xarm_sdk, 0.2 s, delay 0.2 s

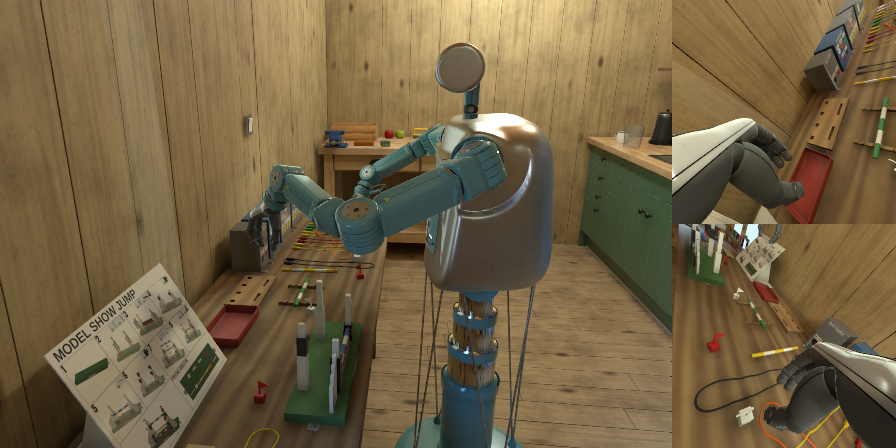R 403 -460 119, -10 14 -98, 81 59 0, 35, tips 15 22 124, 21 72 125, 4 73 125. L 580 120 262, -1 0 -100, -87 50 1, 33, tips 15 -23 125, 21 -71 126, 4 -70 126. Base. Camera 210 1383 725, 13 -94 -30, -99 -14 -1
right.set_servo_cartesian([403.3, -459.7, 119.0, -179.9, -10.2, 125.8])
right.set_gripper_position(314)
right.move_thumb(14.8, 21.9, 124.2)
right.move_index(21.0, 72.3, 125.4)
right.move_middle(4.0, 72.5, 125.3)
left.set_servo_cartesian([580.4, 120.4, 261.5, 179.7, 0.0, -119.7])
left.set_gripper_position(292)
left.move_thumb(15.2, -22.5, 124.5)
left.move_index(21.3, -70.6, 126.0)
left.move_middle(3.8, -70.5, 125.6)
base.move(0.0, 0.0, 0.0)

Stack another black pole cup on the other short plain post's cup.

right.set_servo_cartesian([418.8, -556.0, 91.1, -180.2, -14.5, 98.3])
right.set_gripper_position(316)
right.move_thumb(14.9, 21.7, 124.2)
right.move_index(21.0, 72.4, 125.4)
right.move_middle(4.0, 72.6, 125.3)
left.set_servo_cartesian([580.5, 120.4, 261.5, 179.6, 0.0, -119.7])
left.move_thumb(15.3, -22.0, 124.5)
left.move_middle(3.9, -70.5, 125.6)
